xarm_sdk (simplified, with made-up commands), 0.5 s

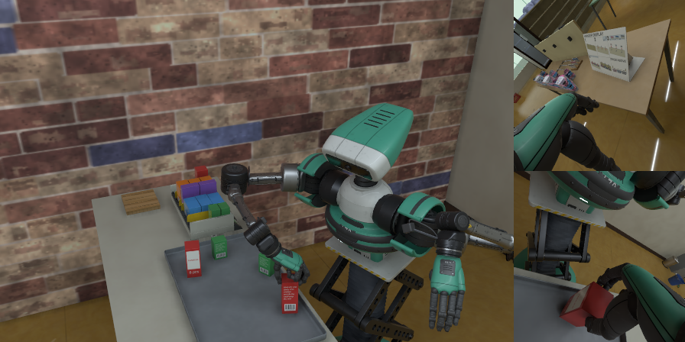R 364 -35 944, 0 -1 -100, -77 64 0, 46, tips 15 16 124, 24 77 125, 6 77 125, -10 40 62, -21 40 56. L 299 402 1086, -1 1 -100, -87 -50 0, 96, tips 15 12 123, 21 -106 124, 4 -106 125, -13 -107 122, -28 -104 102. Base. Camera 1226 781 1914, -60 -67 -44, -75 67 0
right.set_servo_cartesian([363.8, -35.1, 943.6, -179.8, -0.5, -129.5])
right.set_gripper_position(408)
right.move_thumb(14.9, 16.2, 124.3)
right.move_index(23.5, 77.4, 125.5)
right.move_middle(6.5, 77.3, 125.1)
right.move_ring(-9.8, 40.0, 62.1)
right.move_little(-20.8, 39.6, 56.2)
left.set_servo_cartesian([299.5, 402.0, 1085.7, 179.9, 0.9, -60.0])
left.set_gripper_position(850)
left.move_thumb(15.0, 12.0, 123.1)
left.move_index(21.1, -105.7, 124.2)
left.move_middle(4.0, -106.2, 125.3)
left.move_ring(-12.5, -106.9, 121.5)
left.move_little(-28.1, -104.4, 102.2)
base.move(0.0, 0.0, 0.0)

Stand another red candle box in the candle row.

right.set_servo_cartesian([452.1, -88.6, 981.5, -179.8, -0.4, -138.0])
right.set_gripper_position(279)
right.move_thumb(16.0, 33.3, 121.6)
right.move_index(22.6, 67.7, 124.3)
right.move_middle(5.8, 68.2, 123.2)
right.move_ring(-9.8, 40.4, 57.9)
right.move_little(-21.1, 40.2, 53.2)
left.set_servo_cartesian([299.4, 402.0, 1085.8, 180.0, 0.9, -60.0])
base.move(0.1, 0.1, 0.0)
